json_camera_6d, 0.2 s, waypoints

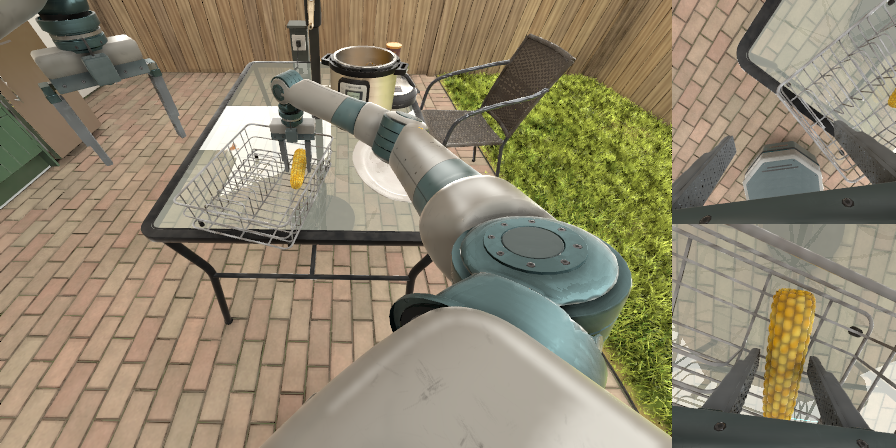R -127 -190 889, 0 66 75, 100 2 -1, 62. L -378 -160 519, 0 66 75, 72 -52 46, 128. Camera 596, 0 -65 -76
{"right": {"position": [-0.127, -0.190, 0.889], "rotation": [0.023, -0.754, 0.657, 1.000, 0.020, -0.012], "gripper": 0.062}, "left": {"position": [-0.378, -0.160, 0.519], "rotation": [-0.695, -0.543, 0.471, 0.719, -0.523, 0.458], "gripper": 0.128}}

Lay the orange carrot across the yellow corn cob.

{"right": {"position": [-0.127, -0.217, 0.858], "rotation": [0.024, -0.754, 0.656, 1.000, 0.021, -0.012], "gripper": 0.062}, "left": {"position": [-0.378, -0.160, 0.519], "rotation": [-0.695, -0.544, 0.470, 0.719, -0.524, 0.457], "gripper": 0.128}}
